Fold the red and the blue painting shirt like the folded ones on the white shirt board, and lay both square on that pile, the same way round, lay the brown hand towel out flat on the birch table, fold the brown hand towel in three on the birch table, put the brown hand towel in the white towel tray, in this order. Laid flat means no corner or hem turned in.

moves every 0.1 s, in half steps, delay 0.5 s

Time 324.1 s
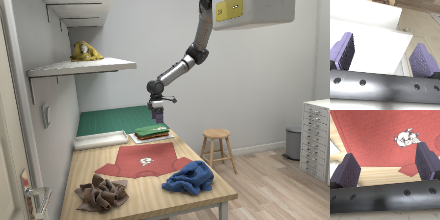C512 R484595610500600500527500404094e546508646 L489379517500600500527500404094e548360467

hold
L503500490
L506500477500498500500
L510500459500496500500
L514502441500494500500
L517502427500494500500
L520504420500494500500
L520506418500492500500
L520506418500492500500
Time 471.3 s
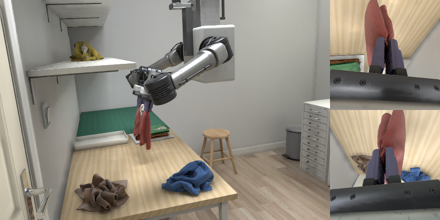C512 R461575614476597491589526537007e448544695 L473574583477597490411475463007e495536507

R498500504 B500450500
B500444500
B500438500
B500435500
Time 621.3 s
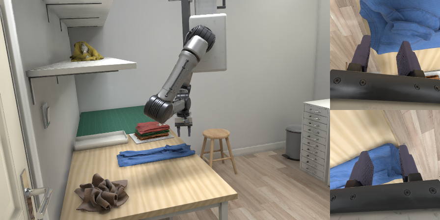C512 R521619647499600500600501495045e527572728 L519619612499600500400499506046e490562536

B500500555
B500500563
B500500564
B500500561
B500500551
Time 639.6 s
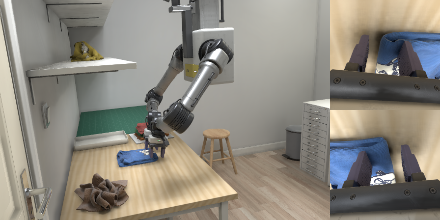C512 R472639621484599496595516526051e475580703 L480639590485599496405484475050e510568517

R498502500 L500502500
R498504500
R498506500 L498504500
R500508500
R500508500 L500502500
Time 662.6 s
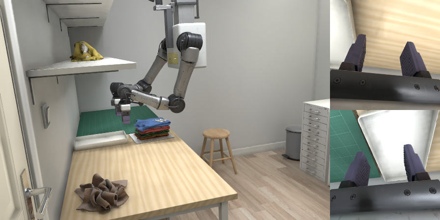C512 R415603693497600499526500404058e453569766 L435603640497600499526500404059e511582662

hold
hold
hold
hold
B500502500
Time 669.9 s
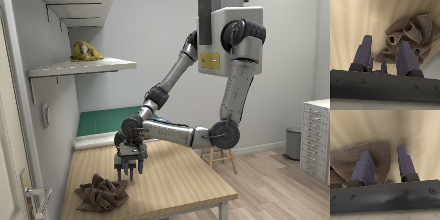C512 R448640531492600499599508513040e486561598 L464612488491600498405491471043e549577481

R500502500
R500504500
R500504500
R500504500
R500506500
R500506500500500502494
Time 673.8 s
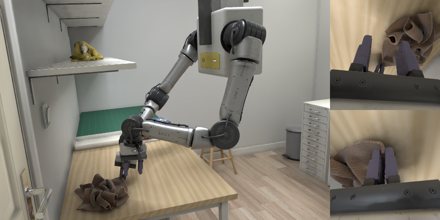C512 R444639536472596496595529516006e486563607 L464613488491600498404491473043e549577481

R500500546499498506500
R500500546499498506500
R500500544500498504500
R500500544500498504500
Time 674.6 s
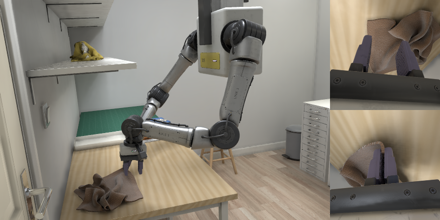C512 R444637556462592493590538519004e486565631 L464613488491600498404491473043e549577481

R498502520500498502500
R499500510
R500500504
hold
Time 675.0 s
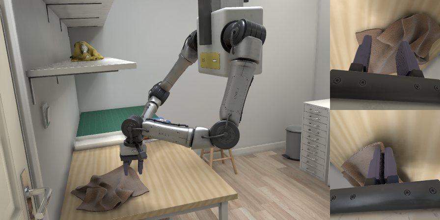C512 R444638566460591491589541520004e487564641 L464613488491600498404491473043e549577481

hold
hold
L505502511500498500500
L510504523500494500500
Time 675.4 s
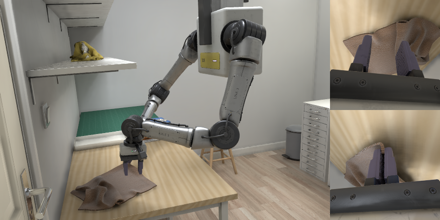C512 R444638570459591490588542521004e487562645 L464613488491600498404491473043e549577481

L515508536500492500500
L518512544500488500500
L519518550500486500500
L521522554500486500500
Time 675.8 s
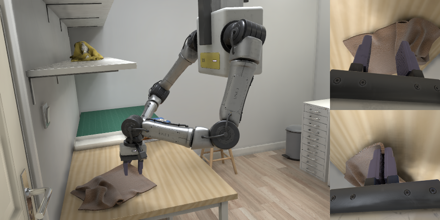C512 R444638570459591490588542521004e487562645 L464613488491600498404491473043e549577481

L521526554500484500500
L521528550500484498497
L521530548500484498500
L520532546500484500500
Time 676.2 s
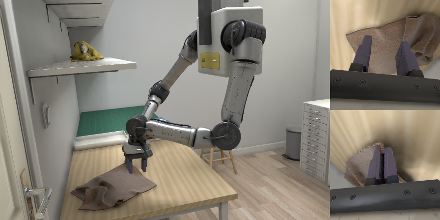C512 R444638570459591490588542521004e487562645 L468615496492600497407491465043e551579485

L520534544500486500500
L520536542500486500500
L520542540500488500500
L519548536500490500500
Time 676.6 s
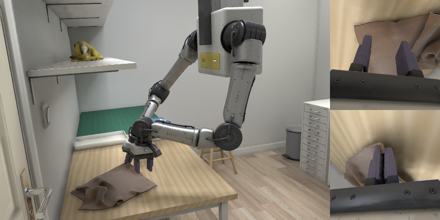C512 R444638570459591490588542521004e487562645 L472621508493600496411492455043e555582493

L512548523500492500500
L505544509
L500536500
L500526500
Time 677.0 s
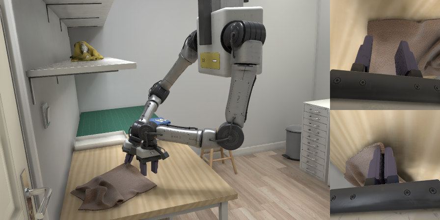C512 R444638570459591490588542521004e487562645 L477628518493600495417492445040e559584501

L500514500
hold
hold
hold
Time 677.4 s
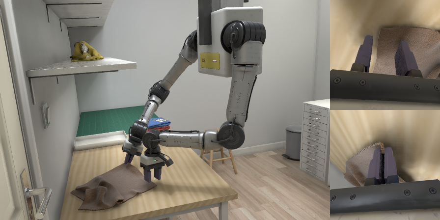C512 R444638570459591490588542521004e487562645 L479639522494600495419492441040e561585505

L500500500
L500502500500498500500
L500504500
hold
hold
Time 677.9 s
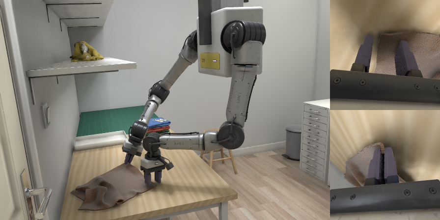C512 R444638570459591490588542521004e487562645 L479641522493600495419492441040e561585506

L500502500
L498502500500500502495
L496502498498500502500
L496502498498500502489
L494500497498500504500
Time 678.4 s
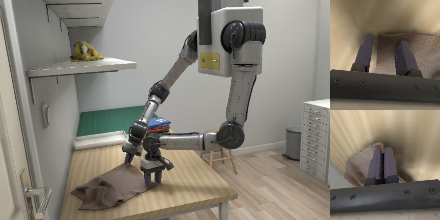C512 R444638570459591490588542521004e487562645 L479642522494600495420492441040e561585506

L494500497498500504494
L496500496498500504500
L494500495498500504494
L494502495
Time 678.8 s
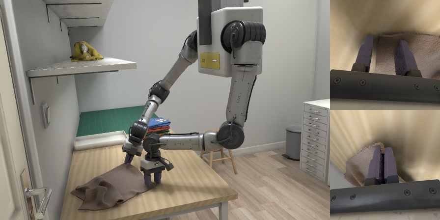C512 R444638570459591490588542521004e487562645 L479642521493600494420490441034e561585506

L494502497498500502493
L494504497496500504500
L496506498498502504497
L496506496498500504500
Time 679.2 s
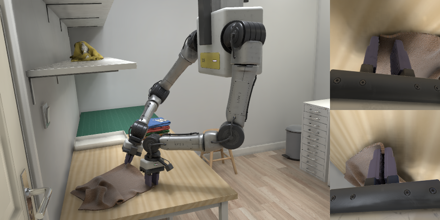C512 R444638570459591490588542521004e487562645 L478642521490599492420487441019e561585505

L495504493498500504495
L496502496498500502500
L498504496498500502500
L498504498
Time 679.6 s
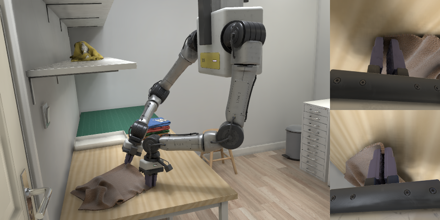C512 R444638570459591490588542521004e487562645 L477643520487599490421484441006e561585505

hold
hold
R500500500
hold
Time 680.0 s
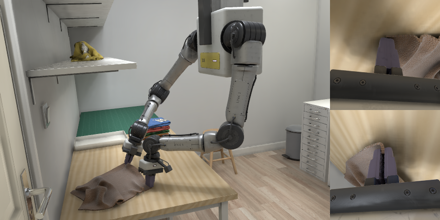C512 R444638570459591490588542521004e487562645 L476643519485598489421481442000e561585505

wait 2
L500494500502500496510
L500488498505500494512
L500488498505500494500
L502490500505498492525
L502492502505498492500
L500494502507500491533
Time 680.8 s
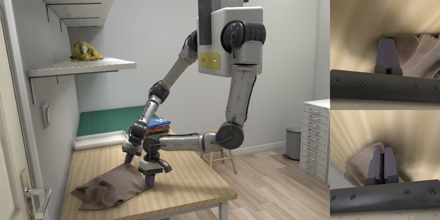C512 R444638570459591490588542521004e487562645 L475643519485598489421481442000e561585505

L500500500507500491500
L502502500507500491500
L502502502
L500500502502500498500
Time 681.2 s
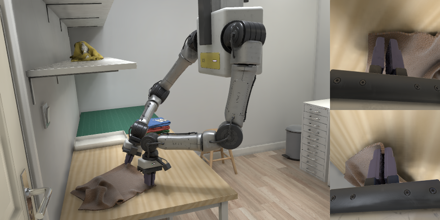C512 R444638570459591490588542521004e487562645 L476640519490599492420487441012e559585504

hold
hold
L508502505
L515502512
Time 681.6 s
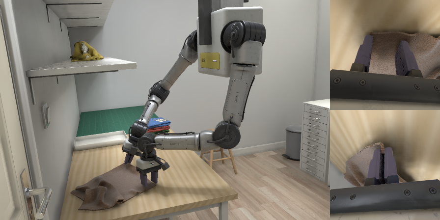C512 R444638570459591490588542521004e487562645 L476640519497600497420496441040e557584505

L517502512
L511502509
L506506505
L504508502
hold
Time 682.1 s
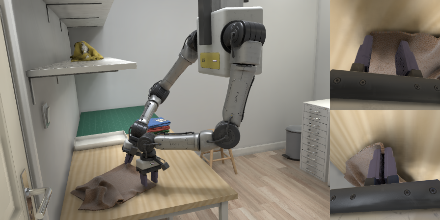C512 R444638570459591490588542521004e487562645 L476640520497600498420496440040e557584505

hold
hold
L500502500
hold
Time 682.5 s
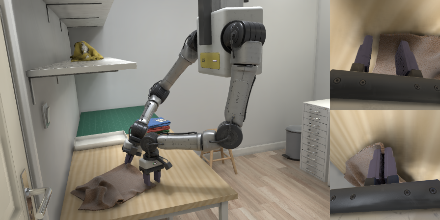C512 R444638570459591490588542521004e487562645 L479641521497600498420496440040e559585506

L500502500
L500502500
L498504500
hold
L500500500500500500494
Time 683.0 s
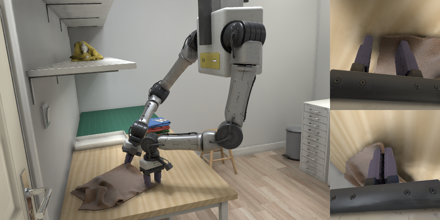C512 R444638570459591490588542521004e487562645 L479642522497600498420496440040e560585506

L498500500
L496502498500500500488
L494500495
L496500496500500500494
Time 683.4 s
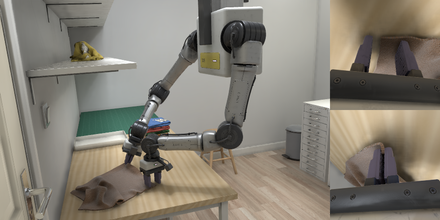C512 R444638570459591490588542521004e487562645 L479643522497600498420496440040e559585506

L496502496
L494504497498500502494
L494504497
L494504497500500502494
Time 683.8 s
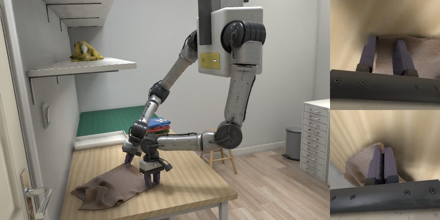C512 R444638570459591490588542521004e487562645 L479643521497600498420496440028e559585506

L494504495
L497504494500500500494
L497504494498500500500
L494504495498500502500
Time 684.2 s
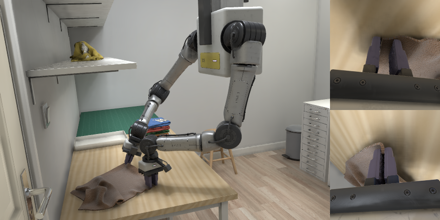C512 R444638570459591490588542521004e487562645 L478643520497600497420495441017e558584505

L494504495500500502495
L496504496
hold
L500506498498500500500
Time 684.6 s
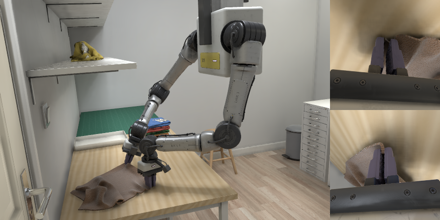C512 R444638570459591490588542521004e487562645 L477643520496600497420495441006e557584505

hold
hold
L502504500
hold
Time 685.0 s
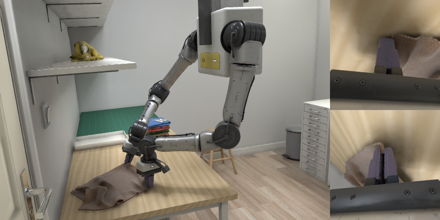C512 R444638570459591490588542521004e487562645 L475643519495600497420494441000e557584505

hold
L502496500500500500510
L502492500502500498500
L502490500
L500490500500500498521
L500492500502500498500
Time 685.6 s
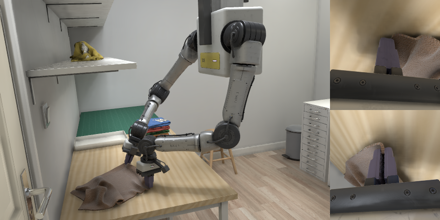C512 R444638570459591490588542521004e487562645 L475643519494600496420493441000e557584505

L500494500502500496529
L498498498505500494500
L496502498505500494500
L498502498502500496500
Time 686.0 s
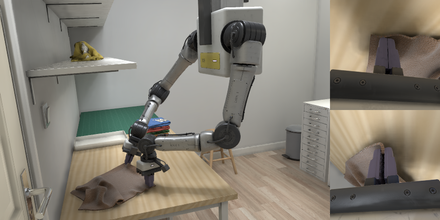C512 R444638570459591490588542521004e487562645 L475642519495600497420494441004e557584504

L500500500502500498500
hold
hold
L494504499
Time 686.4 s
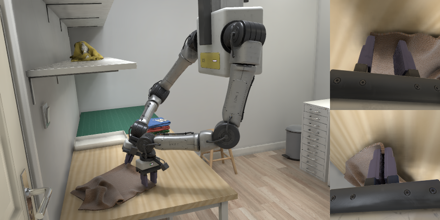C512 R444638570459591490588542521004e487562645 L475640519498600499419498441039e556584504

L490508499498500500500
hold
hold
hold
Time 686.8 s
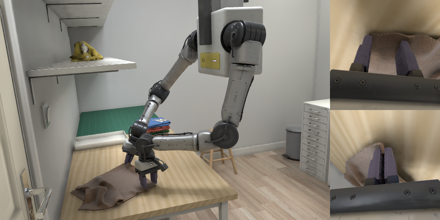C512 R444638570459591490588542521004e487562645 L475641519500600501419500441042e555584504

hold
hold
L500502500
L500506500
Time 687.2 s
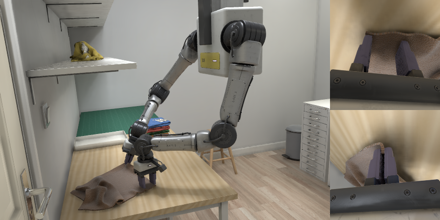C512 R444638570459591490588542521004e487562645 L474642518500600500419500441042e553583504

L500508500
L500506500
L500504500
hold
L500504500
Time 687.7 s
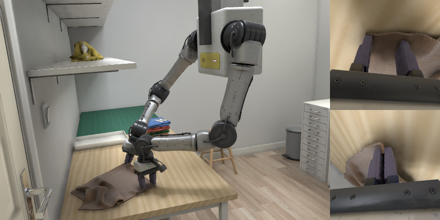C512 R444638570459591490588542521004e487562645 L474642518500600500420500441042e553583504

hold
L500504500500500500495
hold
hold
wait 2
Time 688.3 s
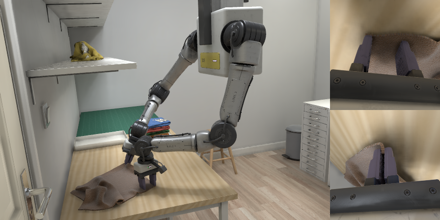C512 R444638570459591490588542521004e487562645 L474643518500600500419500441042e553583504

hold
L502506500500500500495
hold
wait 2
L502504500500500500495
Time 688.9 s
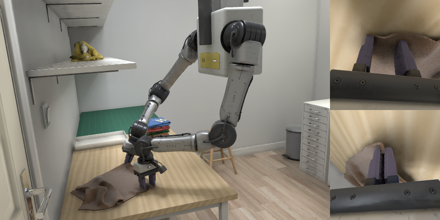C512 R444638570459591490588542521004e487562645 L474643518500600500419500441037e553583504

hold
L502506500
hold
L502506500500500498495
hold
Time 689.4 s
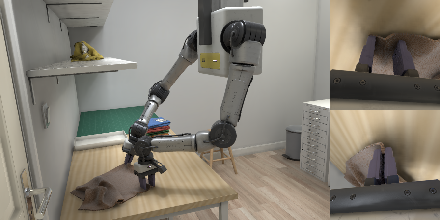C512 R444638570459591490588542521004e487562645 L474643518500600500419500441032e553583504

hold
L504504500
L502504500500500500495
L502506500
hold
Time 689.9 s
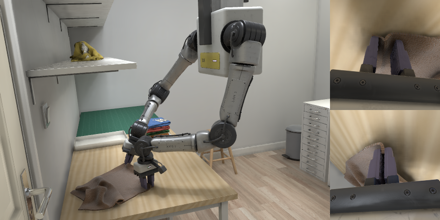C512 R444638570459591490588542521004e487562645 L474643518500600500419500441023e553583504

hold
L502506500500500500495
hold
hold
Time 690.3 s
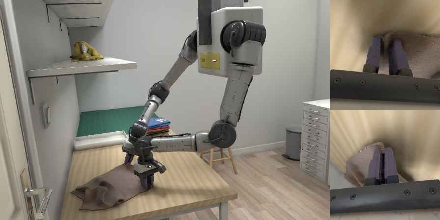C512 R444638570459591490588542521004e487562645 L474643518500600500419500441018e553583504

hold
L504504500500500500496
hold
L502506500
hold
L502506500500500498497
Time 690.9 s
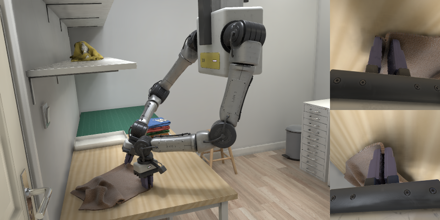C512 R444638570459591490588542521004e487562645 L474643518500600500419500441014e553583504

L502506500500500498497
hold
hold
hold
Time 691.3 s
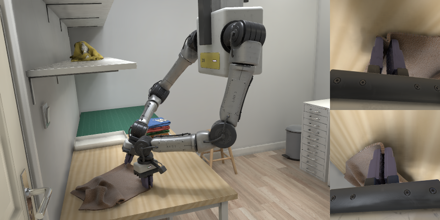C512 R444638570459591490588542521004e487562645 L474643518499600500419500441010e553583504

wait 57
R502498502500496500500 L502502500498502504500
R504494502502492498500 L502498498493504509500
R506486503503488494500 L500494498491506513500
R506480501503484492500 L496486498488508517500
R506474503503480490500 L494474497486510521500
R508468503503478490500 L494468497486512523500
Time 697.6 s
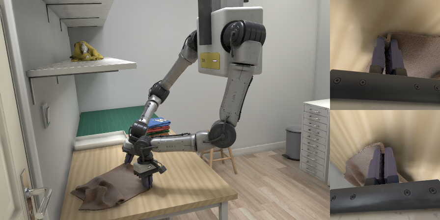C512 R444638570459591490588542521004e487562645 L474643518500600500419500441007e553583504

R506460501503478494500 L496464496486512523500
R506456501502484498500 L494458495486510523500
R502446498497494508500 L493450493488510523500
R500438498492504517500 L489442493490510523500
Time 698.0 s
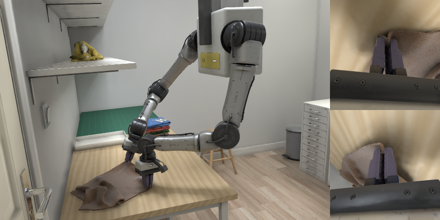C512 R445635571463592488587539529004e485560647 L473641518490599494417489445006e557584503

R500428496490508523500 L487434489488510525500
R498422496488508525500 L485428488488508523500
R498418496488508523500 L483422486490508523500
R499416494490510523500 L479420486490510525500
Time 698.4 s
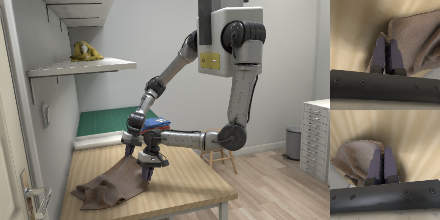C512 R446626571469594485584534543004e481555652 L472633517473595485417469454006e563585500

R497418494490508525500 L481424486490508525500
R495420493489508527500e495490510 L481426488490506525500
R490422495489508527500 L481424490490506525500
R485422492489506527500 L477422490489506527500
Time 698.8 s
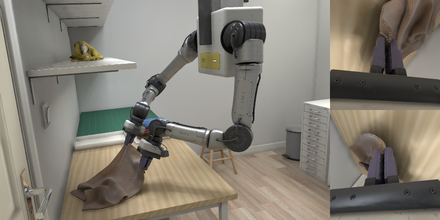C512 R446611570455587480579550536004e482552658 L470619515455587479421450464006e566585495

R483420490491506527500 L477424488489506527500
R483422492491506527500 L477426490491506527500
R481424492491506529500 L477426490491506527500
R481426492491506529500 L477428490491506527500
